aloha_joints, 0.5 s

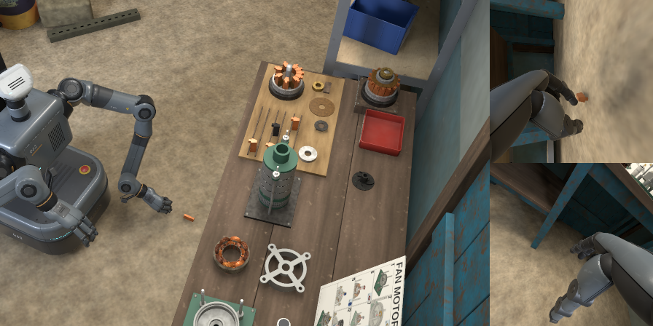R joints 39 101 0 128 97 -86 48, 478 -288 645, 0 0 -100, 100 0 0, 96, tips 17 -13 122, 29 106 123, 6 107 125, -18 107 121. L joints 62 42 -132 96 -11 -76 97, 483 214 69, 38 60 -70, -88 47 -7, 15, tips 17 -24 124, 25 -68 125, 6 -44 75, -13 -41 67. Torso joints 50. Base. Camera 1231 -873 2143, -21 56 -80, 91 41 5
[1.080, 0.725, -2.306, 1.682, -0.187, -1.327, 1.700, 0.16, 0.017, -0.024, 0.124, 0.025, -0.068, 0.125, 0.006, -0.044, 0.075, -0.013, -0.041, 0.067, 0.689, 1.770, -0.008, 2.228, 1.688, -1.497, 0.840, 1.00, 0.017, -0.013, 0.122, 0.029, 0.106, 0.123, 0.006, 0.107, 0.125, -0.018, 0.107, 0.121, 0.050, 0.000, 0.000, 0.000]

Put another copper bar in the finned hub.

[1.037, 0.945, -2.212, 1.392, -1.232, -0.722, 2.146, 0.15, 0.017, -0.025, 0.124, 0.025, -0.068, 0.125, 0.006, -0.044, 0.075, -0.013, -0.041, 0.067, 0.682, 1.772, -0.004, 2.229, 1.688, -1.494, 0.840, 1.00, 0.017, -0.013, 0.122, 0.029, 0.106, 0.124, 0.006, 0.107, 0.125, -0.018, 0.107, 0.121, 0.050, 0.000, 0.000, 0.000]
